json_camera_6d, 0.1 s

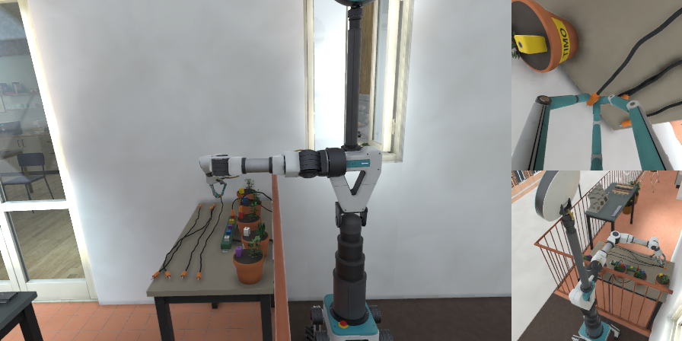R -236 161 1918, 16 70 69, -92 36 -16, 6, tips 0 -20 197, 3 2 200, -4 2 200. Base. Camera 746, -6 -96 -27
{"arm": {"position": [-0.236, 0.161, 1.918], "rotation": [0.361, 0.611, -0.704, -0.919, 0.360, -0.159], "gripper": 0.006, "thumb": [0.000, -0.020, 0.197], "index": [0.003, 0.002, 0.200], "middle": [-0.004, 0.002, 0.200]}, "base": [0.000, 0.000, 0.000]}

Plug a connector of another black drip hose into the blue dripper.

{"arm": {"position": [-0.228, 0.137, 1.903], "rotation": [0.522, 0.484, -0.702, -0.812, 0.534, -0.236], "gripper": 0.047, "thumb": [0.000, 0.007, 0.187], "index": [-0.036, -0.020, 0.175], "middle": [0.036, -0.021, 0.175]}, "base": [0.000, 0.000, 0.000]}
